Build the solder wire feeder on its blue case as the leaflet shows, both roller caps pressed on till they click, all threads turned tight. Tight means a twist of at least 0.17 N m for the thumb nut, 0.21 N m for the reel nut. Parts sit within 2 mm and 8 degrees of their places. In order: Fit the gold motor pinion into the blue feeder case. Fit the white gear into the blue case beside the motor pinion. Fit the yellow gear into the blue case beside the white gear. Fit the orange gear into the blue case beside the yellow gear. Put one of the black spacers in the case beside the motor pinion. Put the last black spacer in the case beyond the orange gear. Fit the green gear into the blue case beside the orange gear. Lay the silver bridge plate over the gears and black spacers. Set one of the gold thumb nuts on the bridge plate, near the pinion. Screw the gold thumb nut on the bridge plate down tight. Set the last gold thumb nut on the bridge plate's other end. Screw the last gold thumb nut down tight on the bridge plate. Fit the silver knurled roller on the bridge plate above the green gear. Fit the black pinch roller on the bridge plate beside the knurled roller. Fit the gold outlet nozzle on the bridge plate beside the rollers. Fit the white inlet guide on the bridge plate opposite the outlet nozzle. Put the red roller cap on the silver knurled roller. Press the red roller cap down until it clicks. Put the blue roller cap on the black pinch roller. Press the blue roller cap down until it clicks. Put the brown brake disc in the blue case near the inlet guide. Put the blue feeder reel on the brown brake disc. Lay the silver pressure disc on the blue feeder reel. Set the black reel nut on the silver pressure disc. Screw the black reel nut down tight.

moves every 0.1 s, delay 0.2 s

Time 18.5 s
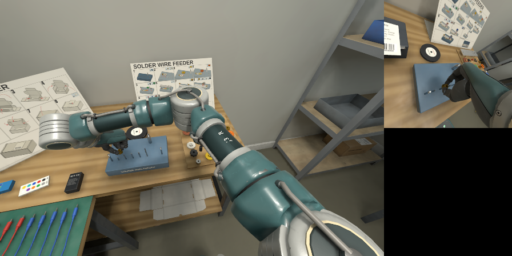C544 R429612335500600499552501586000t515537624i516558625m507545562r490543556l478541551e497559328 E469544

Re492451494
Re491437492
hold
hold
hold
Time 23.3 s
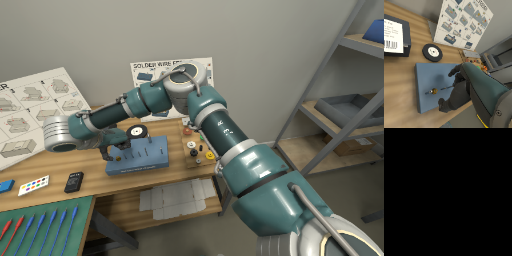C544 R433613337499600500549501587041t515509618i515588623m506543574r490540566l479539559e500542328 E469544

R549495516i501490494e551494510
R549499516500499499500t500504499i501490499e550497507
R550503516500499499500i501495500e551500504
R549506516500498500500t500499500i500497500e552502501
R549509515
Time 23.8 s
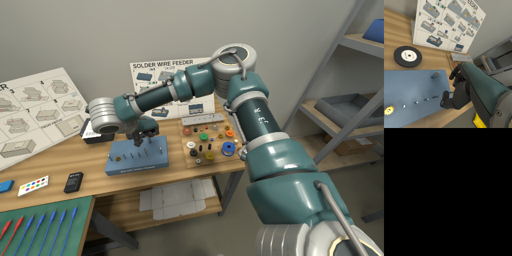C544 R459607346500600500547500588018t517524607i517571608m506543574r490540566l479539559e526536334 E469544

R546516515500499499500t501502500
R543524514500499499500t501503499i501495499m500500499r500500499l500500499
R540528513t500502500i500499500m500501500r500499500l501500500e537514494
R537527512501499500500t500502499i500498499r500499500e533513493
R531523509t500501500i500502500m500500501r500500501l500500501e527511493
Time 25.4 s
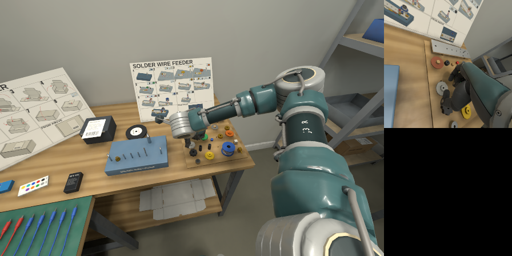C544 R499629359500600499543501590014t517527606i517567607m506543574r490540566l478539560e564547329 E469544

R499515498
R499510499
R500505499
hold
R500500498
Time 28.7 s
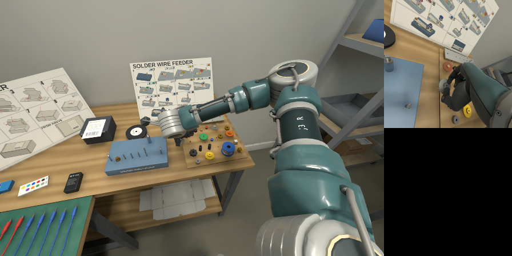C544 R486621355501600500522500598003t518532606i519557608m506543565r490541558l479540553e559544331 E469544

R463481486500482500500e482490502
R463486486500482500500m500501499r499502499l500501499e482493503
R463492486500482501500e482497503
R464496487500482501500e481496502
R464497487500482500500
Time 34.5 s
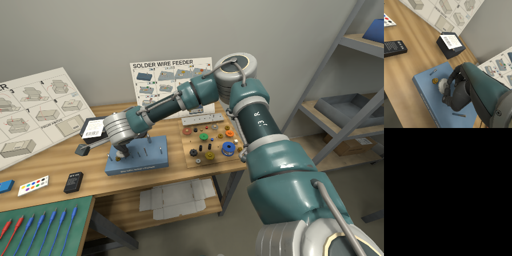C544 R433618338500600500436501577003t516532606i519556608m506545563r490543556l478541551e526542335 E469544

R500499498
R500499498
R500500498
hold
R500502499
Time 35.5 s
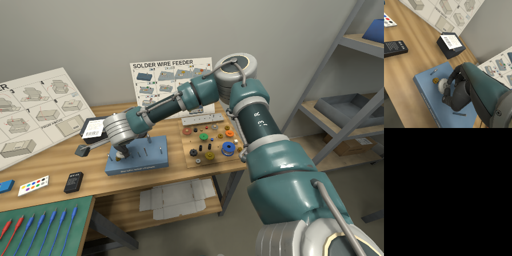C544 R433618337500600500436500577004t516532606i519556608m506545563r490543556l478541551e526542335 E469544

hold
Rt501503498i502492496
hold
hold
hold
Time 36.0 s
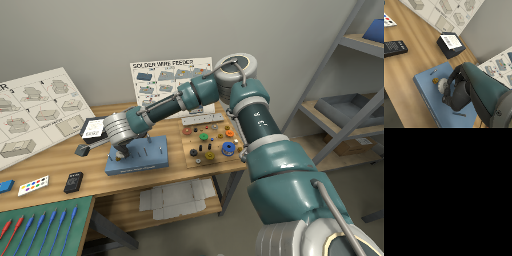C544 R433618337500600500436501577003t516532606i519556608m506545563r490543556l478541551e526542335 E469544

hold
R499500499
hold
R499499500
R500500501
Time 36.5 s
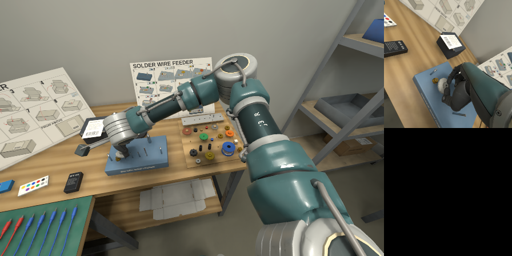C544 R433618337500600500436501577003t517532606i520556608m506545563r490543556l478541551e526542335 E469544

hold
R500501499
R500502499
R500503499
R500504499
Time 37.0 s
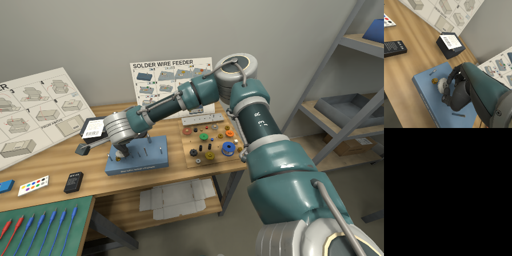C544 R433618338500600500436500577003t517532606i520556608m506545563r490543556l478541551e527542335 E469544

R500506499
R500508499
R500499499
hold
R499499498
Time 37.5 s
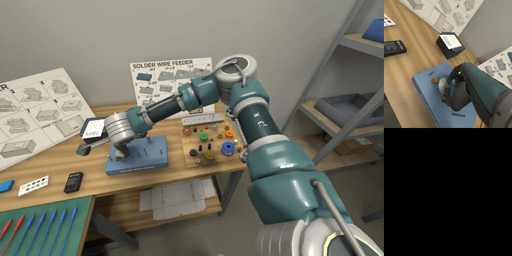C544 R433618338500600500436500577003t517533606i520557608m506545563r490543556l478541551e526543335 E469544

hold
hold
hold
hold
hold
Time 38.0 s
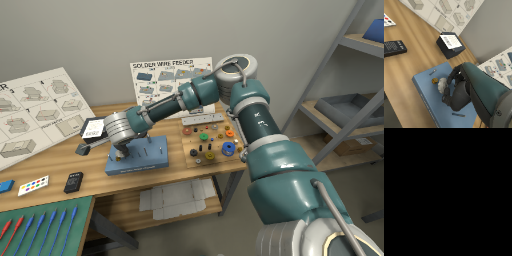C544 R433618338501600500436501577003t517532607i520556608m506545563r490543556l478541551e527542335 E469544

R499499498
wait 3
R499500499
R499501499
R500502499
R500503499
R500505499
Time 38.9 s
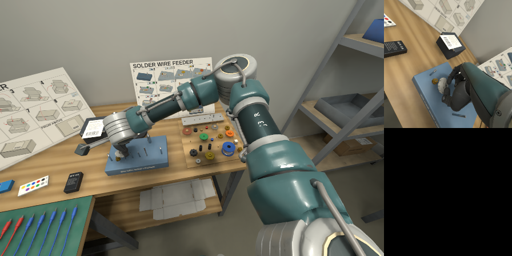C544 R433618338500600500436500577003t517532607i520556608m506545563r490543556l478541551e526542335 E469544

R500506499
R500508498
R500500499500500500500
Rt501505498i501491497
Rt501505499
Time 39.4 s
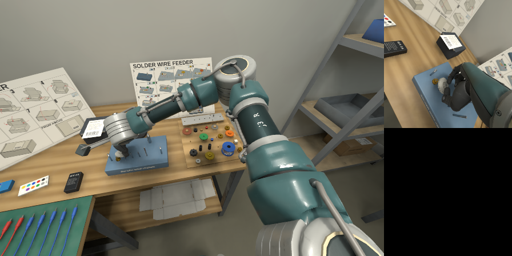C544 R433619338500600500436500577001t517533606i520555607m506545563r490543556l478541551e526543335 E469544

R500499498t501505499i500496500
Rt501507498
Ri500496498
Rt501507498
Rt501504501i500499502
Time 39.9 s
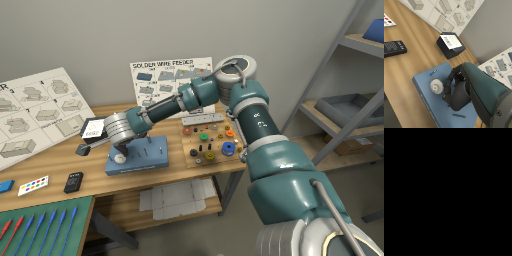C544 R433618338500600500436500577000t518537605i521547606m506545563r490543556l478541551e527543335 E469544

Rt502494511i497515515m500500502r500500501
Rt499472519i495540520m500498504r500499502l500499501
Rt497459515i496551512m500497508r500498506l500499503
Rt497464507m500499509r500498508l500499505
Rt499478500l501499504
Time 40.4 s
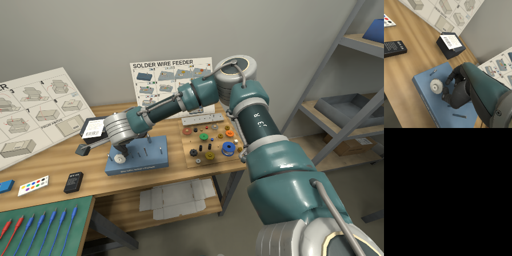C544 R433618338500600500436500577012t519529618i517566623m506544565r490543557l478541551e527543335 E469544

Rt499489498i500507498r500499504
Rt499494499r500500502l500500502
Rm500500501l500500502
R500498498502499499500t500508501i500490502r500500501l501499503
R500493498504497499500t500515502i500489502
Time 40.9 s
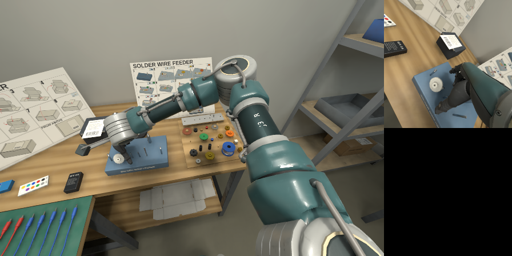C544 R433618338500600500436500577070t515489623i515605624m506543574r490540565l478540557e527543335 E469544

R500488496506494498500i500488501
R499485494508491497500i500489500
R498486492510488496500t500503500i500490500
R498491491511487495500i500490500
R498495491512487495500t500502498i500496500
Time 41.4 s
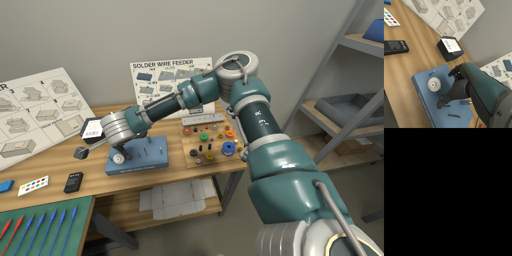C544 R433614337503600508430496571049t515503626i515590626m506543574r490540566l479539560e526540334 E469544

R498497490512487496500t500508499i500496499e493491497
R498498488512487496500t500511500i500497500
R498498487512487496500t500507500i500490499m500500499r500500499l500501499
R498499488512487495500t500501500i500499500m500501500l500501500
R498499489512487495500t500501500i500499500
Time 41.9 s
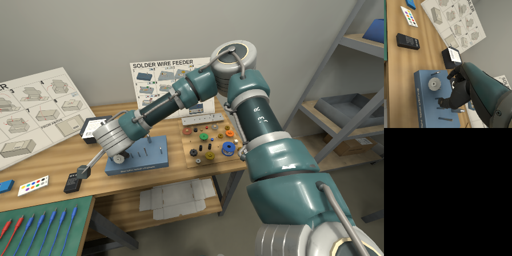C544 R432611333506595530414489550036t515511624i515580625m506543574r490540566l479539560e523535333 E469544

R498499488512487496500i500504500l500500501
R499500489512487496500t500502500i500502500
R500502490512487495500m500499500e492494497
R499503490512487495500
R499504492512488496500
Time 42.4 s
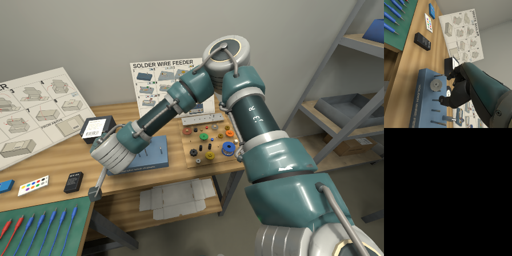C544 R431610329503585552404488525032t515514624i515578625m506544574r490540566l479539560e519533332 E469544

R500505493512488496500
R501506494512487496500
R501507495511487496500
R501508496510489496500
R501507497509491497500e501509503
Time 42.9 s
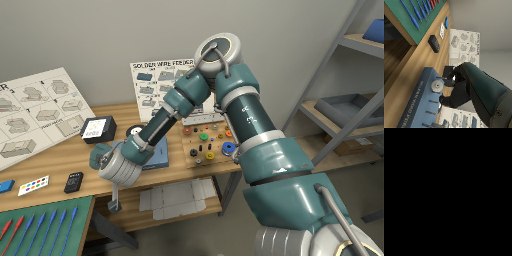C544 R431612326495572570400493500031t515515624i515578625m506543574r490540566l478539560e515532331 E469544

R500505498507493497500e504512504
R500503498504495498500
R500501499502497499500
R500501499
hold
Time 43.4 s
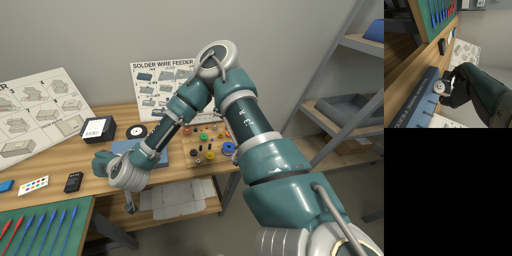C544 R431615325487562577401500483031t515515624i515578625m506543574r490540566l478539560e516535332 E469544

hold
hold
R499502500502499498500e498503500
R498504501504498495500e496505500
R496507503506497492500e495507501
R496508504507497491500e491505499
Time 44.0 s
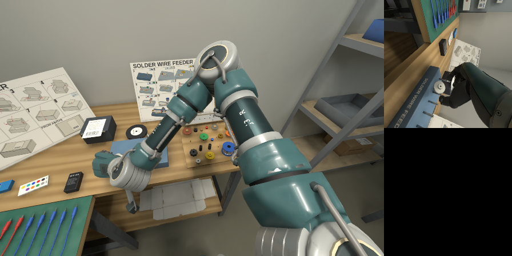C544 R431616325487561578402502482031t515515624i515578625m506543574r490540566l478539560e515536332 E469544

R496508504507497491500e491506499
R497508504507497492500e495509501
R498507505504497495500e499508501
R498505506502498498500
R499504505
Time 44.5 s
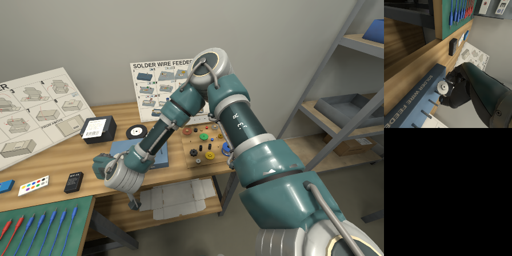C544 R430620328491553584404519478031t515515624i515578625m506543574r490540566l478539560e512539332 E469544

R499503504
R499502502
hold
hold
hold
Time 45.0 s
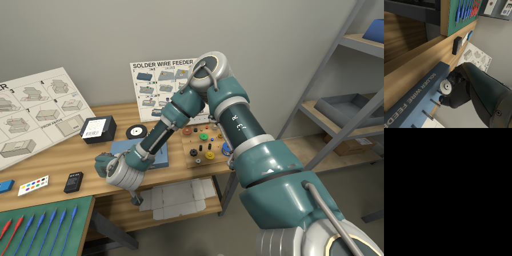C544 R429622331490552585405521476031t515515624i515578625m506543574r490540566l478539560e512541332 E469544

Rt500505500i500495500
hold
Rt500505500
Rt500504500i500496500
Rt500504500i500496500
Rt500504500i500496500
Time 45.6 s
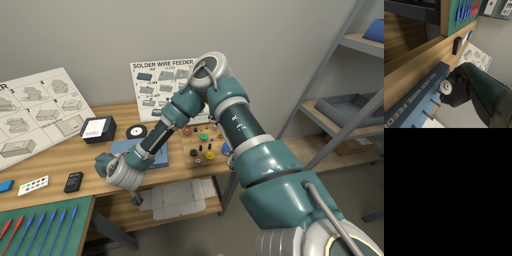C544 R429622331490552585405521476024t515520625i515574625m506543574r490540566l478539560e512541332 E469544

Rt500504499
Rt501509498i501491498m500500497r500500498l500500498
Rt501515496i502485496r500500497l501500497
Rm500500497r500500497
Rt501516497i502485497m500500497r500500497l501501497
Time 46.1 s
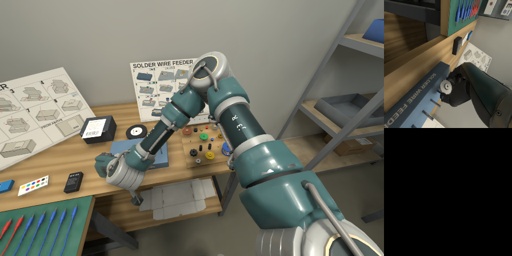C544 R429622331490552585405521476020t515522624i515572625m506543573r490540564l478539559e512541332 E469544

Rm500500497r500500497
R500498497m500500497l500500498
R501494495500501500500i501484496m500500497r500501497l500500498
R501492494498503501500
R500493495495506503500m500500497r500501497l500501498
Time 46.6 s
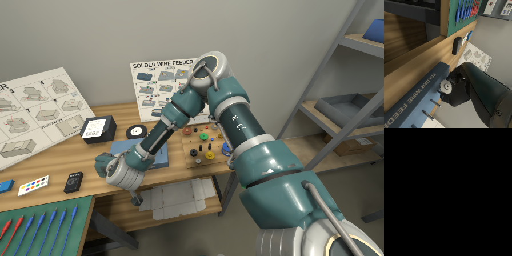C544 R429621331490552585405521477019t515523624i516571625m506543568r490540560l479540555e512541332 E469544

R500493497492510504500
R501492497490512505500
R501492497489513506500m500501498r500501499l500501498
R501492498489513506500
R501492499489513506500e506500502
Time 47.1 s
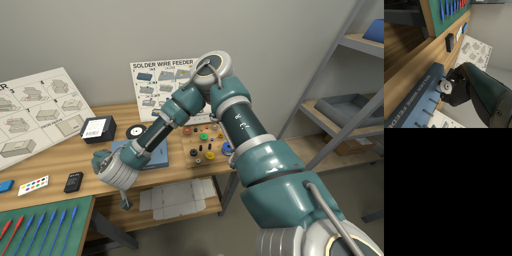C544 R430618329499562578401512490020t515523624i514571625m506543564r490541557l478541552e513540333 E469544

R501492500490513506500m500501499r499501499e506501502
R501493501490513506500e506503502
R501494502489513506500e507503502
R501494503489513507500e508503502
R501495503489513506500
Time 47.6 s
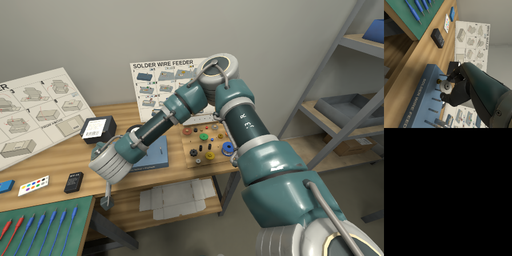C544 R431615329509577563401501513020t515523624i514571625m506545562r489543556l478542551e516542334 E469544

R501495503489513506500
R501496504489513506500
R501497505490513506500
R501497505490513506500
R501497504489512506500
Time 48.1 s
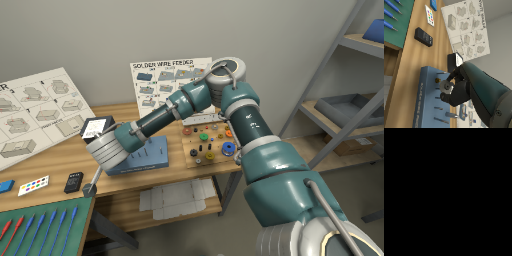C544 R432613331512590543407495537020t515523624i514571625m506545562r489543556l478542551e521544335 E469544

R501498504489512506500t500515496
R501499505489513507500e507505501
R501501505489513507500
R501501505489513506500
R501502505490512505500
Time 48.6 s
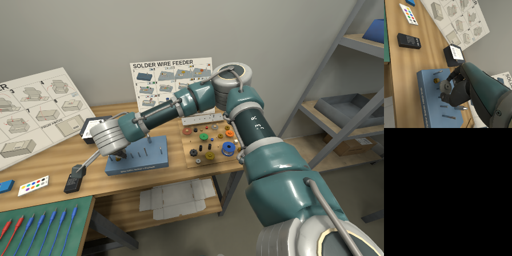C544 R432612333509597521420494559020t515523624i514571625m506545562r489543556l478542551e525547335 E469544

R501501505491511505500
R501502503493509504500
R501501502495507503500
R500501501496505502500
hold
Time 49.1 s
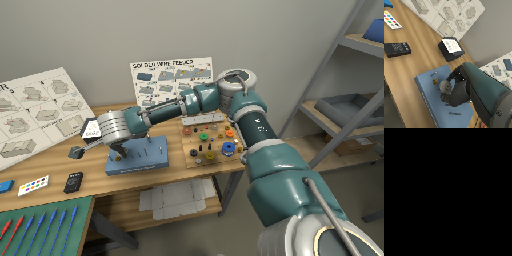C544 R433613335502600503433499575021t515523624i514571625m506545562r489543556l478542551e528551336 E469544

R500500499
R500500499500500501500
hold
R500499499500500500500
R500500499
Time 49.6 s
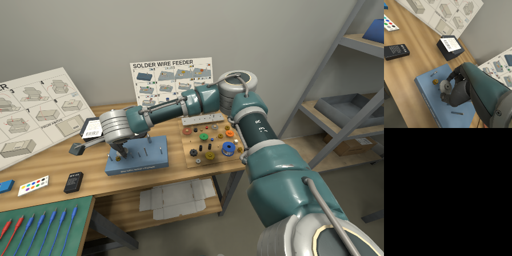C544 R433614336500600500436500577021t515523624i514571625m506545562r489543556l478542551e529552336 E469544

R499503499
R499505499
R499505499
R500504499
R500503499
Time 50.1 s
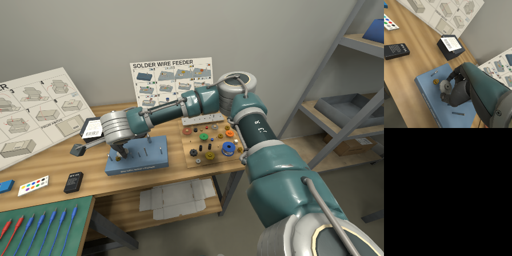C544 R433615336500600500436500577021t515523624i514571625m506545562r489543556l478542551e529553336 E469544

R500503499
R500503498
R500503499
R500504499
R500505499
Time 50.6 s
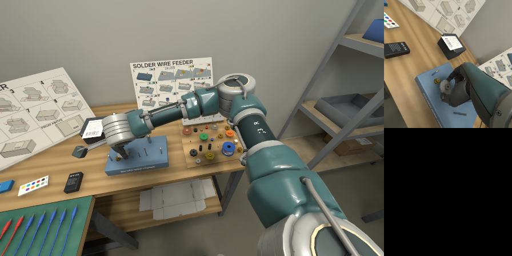C544 R433617336500600500436500577021t515522624i515571625m506545562r489543556l478542551e529554336 E469544

R500505499e500501500
R500505499e499500500
R500504499
R500505499
R500505499
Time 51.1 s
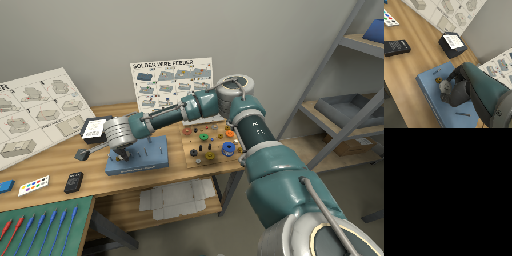C544 R433620336500600500436500577021t515522624i515571625m506545562r489543556l478542551e529555336 E469544

R500505499
R500505499
R500504499
R500503499
R500502499
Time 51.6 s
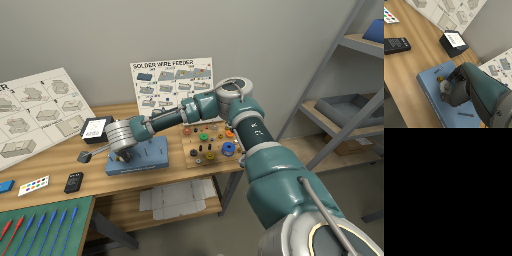C544 R433623336500600500436500577021t515522624i515571625m506545562r489543556l478542551e528557336 E469544

hold
hold
Rt499512498i502488498
Rt500504499i501496499
Rt500499500i500501500
Rt500499500
